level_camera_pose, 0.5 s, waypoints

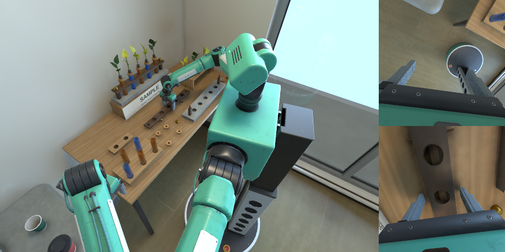R -146 970 1053, -1 100 0, 82 1 -57, 76. L -240 630 212, 0 100 0, 35 0 94, 110. Base. Camera 1852, 0 75 66, 100 0 0
R463743513499600500582501443076 L440657303500600500535500594110 B500500500

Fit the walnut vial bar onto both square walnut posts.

R463746513499600500582501443043
